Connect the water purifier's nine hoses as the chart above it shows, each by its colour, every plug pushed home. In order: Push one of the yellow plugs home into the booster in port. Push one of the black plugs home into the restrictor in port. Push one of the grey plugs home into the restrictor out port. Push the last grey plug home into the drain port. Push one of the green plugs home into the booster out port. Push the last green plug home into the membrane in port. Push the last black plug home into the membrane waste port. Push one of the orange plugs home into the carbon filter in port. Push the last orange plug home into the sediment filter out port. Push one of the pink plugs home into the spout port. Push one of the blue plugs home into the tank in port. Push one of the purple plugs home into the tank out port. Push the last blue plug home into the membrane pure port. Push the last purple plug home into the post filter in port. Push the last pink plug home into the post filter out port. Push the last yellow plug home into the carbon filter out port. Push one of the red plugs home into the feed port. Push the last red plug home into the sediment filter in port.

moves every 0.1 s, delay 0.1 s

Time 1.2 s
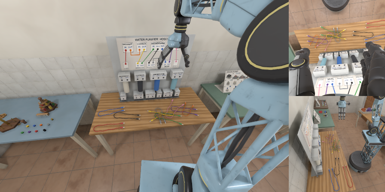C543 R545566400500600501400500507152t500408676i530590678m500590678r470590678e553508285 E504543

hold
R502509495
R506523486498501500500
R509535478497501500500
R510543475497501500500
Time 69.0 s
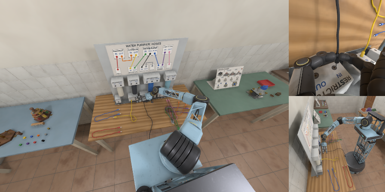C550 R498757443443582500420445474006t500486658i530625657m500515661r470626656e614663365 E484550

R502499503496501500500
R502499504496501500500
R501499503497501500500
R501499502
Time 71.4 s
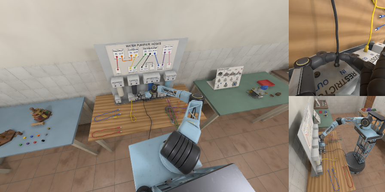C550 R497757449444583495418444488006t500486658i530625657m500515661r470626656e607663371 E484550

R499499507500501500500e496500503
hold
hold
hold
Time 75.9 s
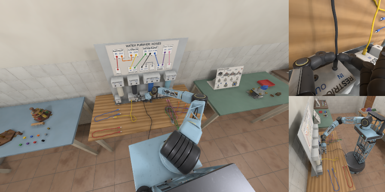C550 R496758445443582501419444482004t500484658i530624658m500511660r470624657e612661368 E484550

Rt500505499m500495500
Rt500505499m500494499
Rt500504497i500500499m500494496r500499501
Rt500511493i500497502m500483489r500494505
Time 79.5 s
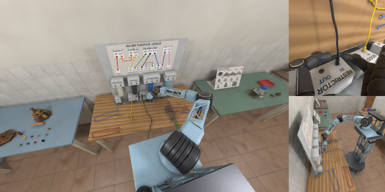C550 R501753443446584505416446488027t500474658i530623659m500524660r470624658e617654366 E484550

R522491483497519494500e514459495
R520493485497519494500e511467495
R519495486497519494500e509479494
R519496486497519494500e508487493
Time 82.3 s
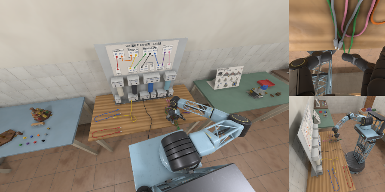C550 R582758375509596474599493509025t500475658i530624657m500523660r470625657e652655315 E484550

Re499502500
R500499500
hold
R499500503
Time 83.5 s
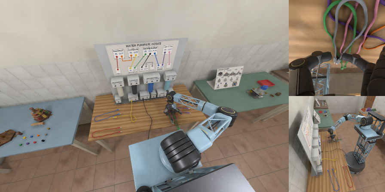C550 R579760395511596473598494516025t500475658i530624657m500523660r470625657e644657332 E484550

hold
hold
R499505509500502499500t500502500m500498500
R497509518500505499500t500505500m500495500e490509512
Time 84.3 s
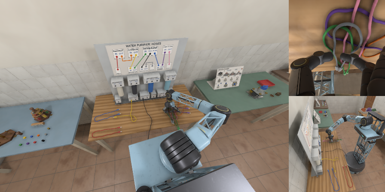C550 R577765406509596473600493507016t500479658i530624657m500518660r470625657e639661338 E484550

R499513505500501500500t500502499i500499500m500496498r500499501e495508503
R500513501t500500501i500502498m500504502r500502498
R500508500i500505496
R499502500501500500500m500503502
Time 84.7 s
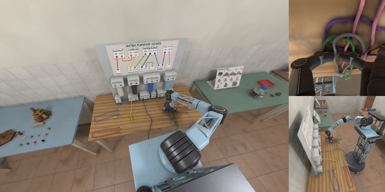C550 R577770408508596472600493505011t500481657i530622660m500515658r470625657e636665341 E484550

Ri500504496m500502502r500502498
Rt500499501m500502502
hold
Ri500500499m500502501
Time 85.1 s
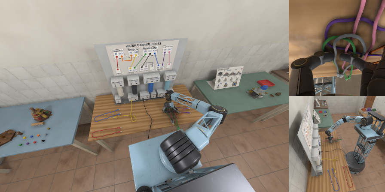C550 R576770408508596473600493505013t500481657i530626656m500517660r470622659e636665340 E484550

Rt500502501i500499501m500499501r500502498
Rt500505500m500495500
hold
Rt500505500m500495500
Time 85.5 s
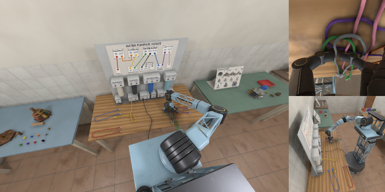C550 R576770408508596473600493505011t500482658i530626656m500516660r470622659e636665340 E484550

Rt500504500m500495500
Rt500504500m500495500
Rt500504500m500494500
Rt500503498i500499501m500494497
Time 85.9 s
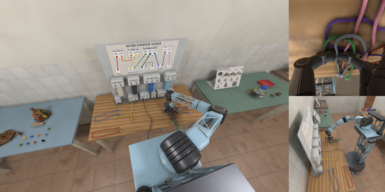C550 R576770408508596473600493505003t500486659i530625656m500512661r470622660e636665340 E484550

Rt500510493i500494506m500483489r500499500
Rt500517488i500493506m500474481r500496503
Rt500518488i500493506m500472480r500493505
Ri500492506r500494504
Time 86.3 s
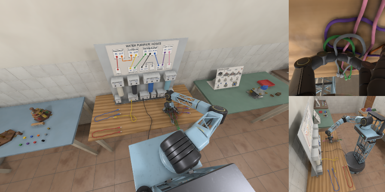C550 R577770408508596473600493505000t500488657i530622659m500508659r470615665e636665340 E484550

R499501499r500496503
Ri500492506
Rr500501499
Ri500492506
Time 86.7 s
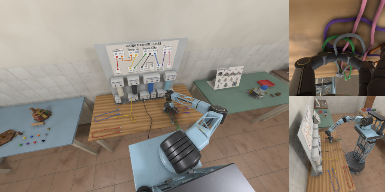C550 R577770408509596474600492505000t500488657i530621660m500508658r470608671e636665341 E484550

hold
R499499499
R499491500
R498483501i500492506r500504497e503493499
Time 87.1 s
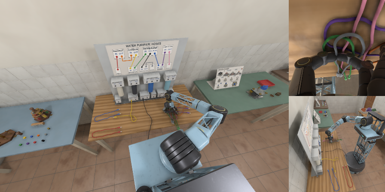C550 R577769408509596474600492505000t500488657i530618662m500508658r470603673e636664341 E484550

R496479501i500492505e503492500
R495478501i500492505e502491502
R492479501i500492505e500492504
R487480502i500492505
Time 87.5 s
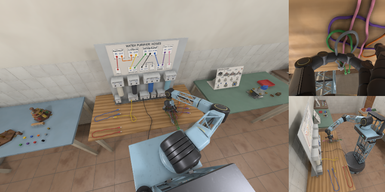C550 R575760409508596473600493505000t500488657i530608669m500508658r470602674e638661341 E484550

R478480502i500492505
R470480501i500491504e491494515
R464483501i500493503e486498519
R459489501i500495502e482503521
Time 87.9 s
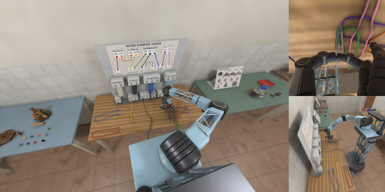C550 R564752409508596473600493505000t500488657i530598675m500508658r470601674e635657345 E484550

R457499500e479507522
R458507499e478510521
R460512499e477513519
R464515499e478515516
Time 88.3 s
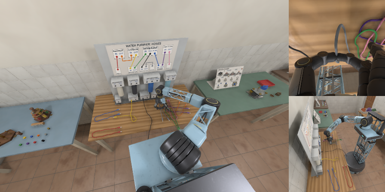C550 R546752410508596473600493505000t500488657i530595676m500508658r470601674e627659355 E484550

R472518499e482514512
R480520498e486510509
R487522498e489502509
R490523499e490496510
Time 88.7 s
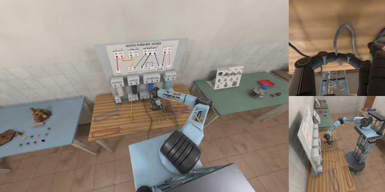C550 R535760409508596473600493505000t500488657i530595676m500508658r470601674e618665361 E484550

R493523499
R496520499
R499512499
hold
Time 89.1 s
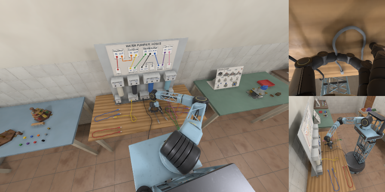C550 R532769410510596474599491505000t500488657i530599674m500508658r470601674e614665365 E484550

hold
hold
Rt500515490i500496502m500476483r500507496
Rt500508494i500505498m500485490r500509494
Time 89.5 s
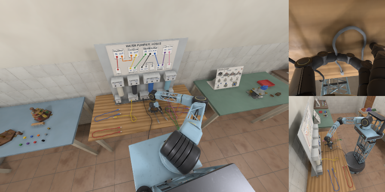C550 R532769410511596474599490505000t500488657i530599674m500508658r470601674e614665366 E484550

Rt500496499i500511494m500502498r500517488
Rt500488501i500516491m500514501r500520484
Rt500487501i500512493m500516501r500518485
Rt500488501i500509493m500514501
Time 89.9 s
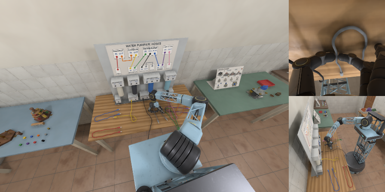C550 R532770409510596474599491505005t500484657i530609668m500512659r470613667e614665365 E484550

Rt500494501i500513489m500506501
Rt500499500i500509492m500500501r500508493
Rr500505496
Ri500501499r500505496
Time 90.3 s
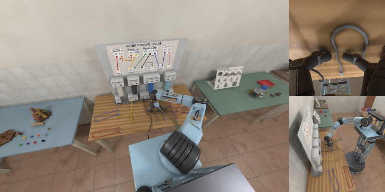C550 R532770409508596473600493505026t500474658i530624657m500524660r470622660e614666364 E484550

hold
hold
R500489502
R502478503500499500500e504488502
R514474495500494500500e515484494
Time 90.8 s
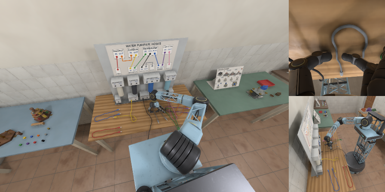C550 R532768409508596473600493505024t500475658i530625657m500522660r470623658e615665364 E484550

R528477483501489500500e526481484
R539482474501485501500e534479475
R543486469500483501500e536477471
R545488467499483500500e534476470
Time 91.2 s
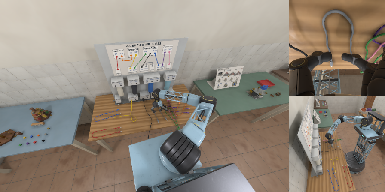C550 R543758403511596476598493520024t500475658i530625657m500522660r470623658e625656358 E484550

R545490467499483499500e532478468
R543495469499483499500e528480469
R537500473499485499500e522485473
R524510482498491499500
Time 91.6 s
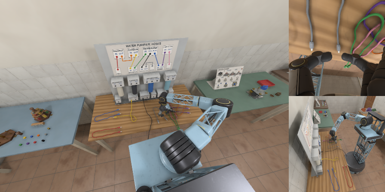C550 R562755389517596480589493545024t500475658i530625657m500522660r470623658e639647343 E484550

R511518492499496499500
R502514498
hold
R500499500
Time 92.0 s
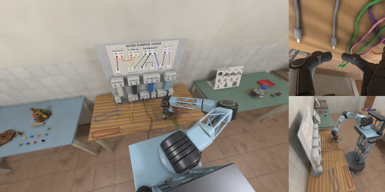C550 R569760384520596481585493553024t500475658i530625657m500522660r470623658e643646339 E484550

hold
R499501501
R495507505500500501500
R491513510501500501500e494512506
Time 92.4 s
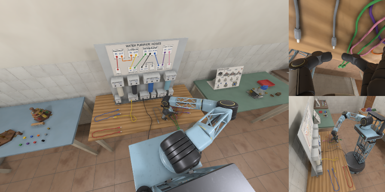C550 R569760384520596481585493553024t500475658i530625657m500522660r470623658e642646339 E484550

R491515512502500501500e493514506
R492514510502500501500e493514505
R494513506
R496512503
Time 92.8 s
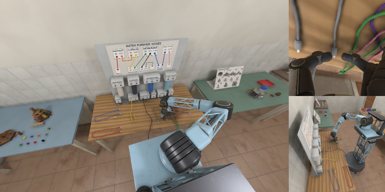C550 R565766389519597482585493553024t500475658i530625657m500522660r470623658e639652342 E484550

R499512502
R500511500
R500507499
Ri500498502
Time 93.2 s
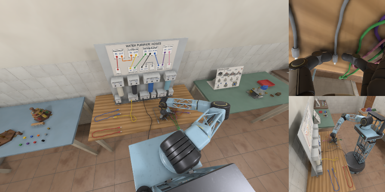C550 R564771390519597483585493553024t500475658i530626655m500522660r470623658e638654344 E484550

Ri500497503
Rt500499502
Rt500500502m500498500
Rt500503501i500498502m500495500
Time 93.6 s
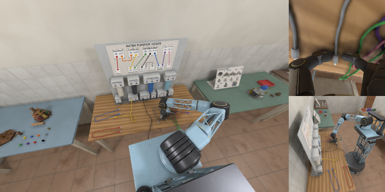C550 R564771390519597484585492553023t500476657i530627655m500522660r470623658e638654344 E484550

Rt500504501m500495500
Rm500495500
Rt500503501m500495500
Rt500503501m500495500
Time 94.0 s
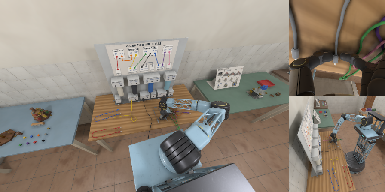C550 R564771390519597484585492553015t500479657i530627655m500518660r470623658e638654344 E484550

Rm500495500
Rt500503501m500495500
Rt500502499i500497503m500494497r500501499
Rt500509495i500494506m500483490r500498502
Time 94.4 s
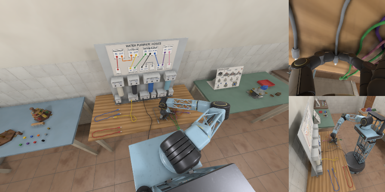C550 R564771390519597484585492553008t500481658i530627655m500513661r470623658e638654344 E484550

Rt500516491i500492507m500474482r500494505
Rt500514492i500491508m500477485r500492506
R501502500499500501500t500515492m500477485r500492506
Ri500493506m500476484r500495503
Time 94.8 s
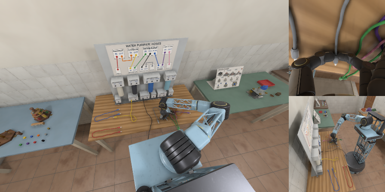C550 R564771390519597484585491553006t500482657i530626656m500511660r470614666e638654344 E484550

Rt500516491i500492507m500475483r500499501
Rm500474482
hold
Rt500517490i500492507m500473481r500500499
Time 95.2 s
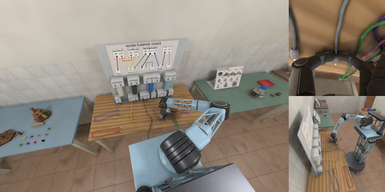C550 R565771390520597485585491553005t500483657i530625657m500512660r470610669e638654343 E484550

hold
Rt500518490i500490508m500472480r500499501
hold
hold
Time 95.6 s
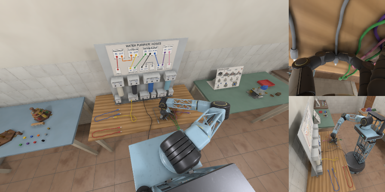C550 R565771390520597485585491553005t500483657i530624658m500512661r470606672e638654344 E484550

Rt500518489i500493506m500471479r500502499
hold
R499501499
R497491501498499502500e501498499
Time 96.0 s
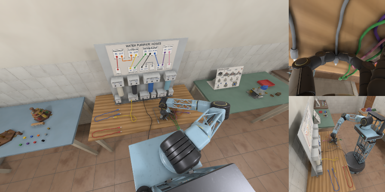C550 R565771390520597485585491553005t500483658i530625657m500512661r470608670e638654344 E484550

R494479504498496501500e501490503
R490467508499486500500i500492506e496477513
R486459511499475500500t500517490i500492506m500472481r500499500e492466520
R485457512499468499500t500514492i500492506m500476485e489462522
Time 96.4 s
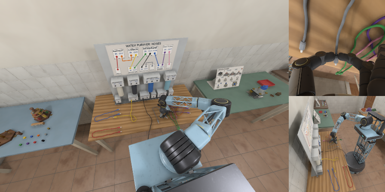C550 R561760392522597487576492565005t500483658i530616665m500512661r470608670e637649346 E484550

R485460512500466498500t500515491i500492505m500474483r500498501e488461521
R485462512501465499500t500517489i500492505m500472480r500495503e490461516
R484463512501464499500t500518489m500471479r500494503e492462512
R485462512502464499500i500493504e494461507
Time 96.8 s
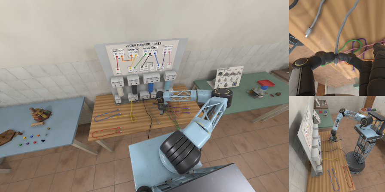C550 R555742398527596501533490594005t500483658i530606671m500512661r470604672e633631354 E484550

R483462514503465499500r500497501e494460505
R481465517503465500500r500496502e495464502
R479470520503465500500e495469501
R476481526504465501500i500498501r500496502e497479501
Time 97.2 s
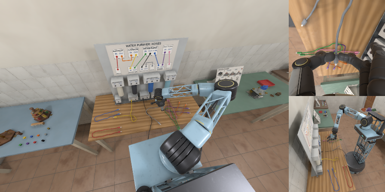C550 R547726405523595519479486597005t500483658i530600674m500512661r470599675e630615357 E484550

R473494531504464503500e495492503
R470508534504464504500e497504504
R469520534505465504500e494514508
R469529533507465504500e495522508
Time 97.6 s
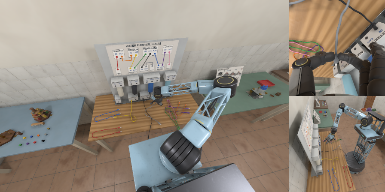C550 R534726419506594532432480571005t500483658i530599675m500512661r470596676e627610359 E484550

R469533532509465504500e495526508
R470538529511466505500e497531506
R472540529512467506500e497533505
R474541529512470506500
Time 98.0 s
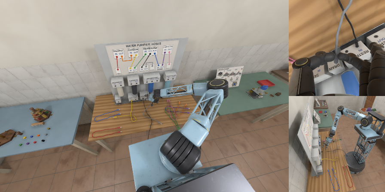C550 R520741434482589542408470524005t500483658i530599675m500512661r470596676e624619364 E484550

R477538530510474507500
R484528529506484505500
R492517525503493503500
R497508515
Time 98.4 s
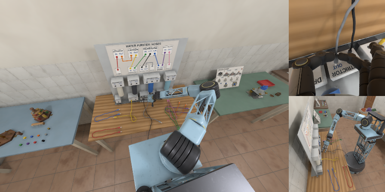C550 R511754447463582543407464490005t500483658i530599675m500512661r470596676e618629369 E484550

hold
hold
hold
hold
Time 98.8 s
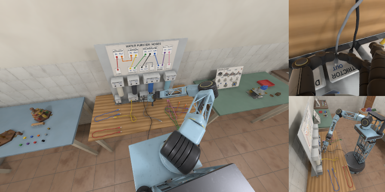C550 R511755449461582543408463488005t500483658i530599675m500512661r470596676e616630371 E484550

Ri500509494r500509495
Ri500516490r500517490
Ri500516490
Ri500516489r500516489
